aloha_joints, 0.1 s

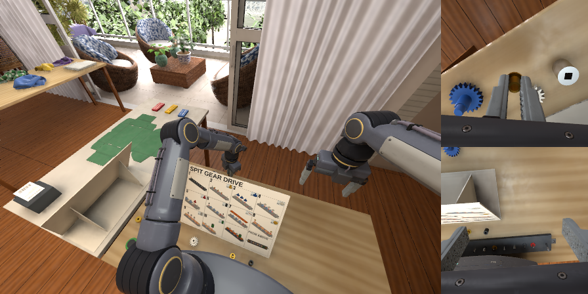R joints -14 13 5 97 -21 78 25, 412 -170 1159, 0 0 -100, 0 -100 0, 110. L joints 4 63 9 73 -38 51 -10, 578 168 846, 0 0 -100, -59 -81 0, 13. Torso joints 582. Base. Camera 50 28 1598, 66 25 -71, 35 -94 0
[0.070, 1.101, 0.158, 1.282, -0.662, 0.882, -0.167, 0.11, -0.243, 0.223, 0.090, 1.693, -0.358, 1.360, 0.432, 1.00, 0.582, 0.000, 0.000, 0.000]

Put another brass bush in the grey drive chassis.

[0.045, 0.986, 0.176, 1.338, -0.630, 0.951, -0.167, 0.00, -0.243, 0.222, 0.090, 1.693, -0.358, 1.360, 0.432, 1.00, 0.582, 0.000, 0.000, 0.000]
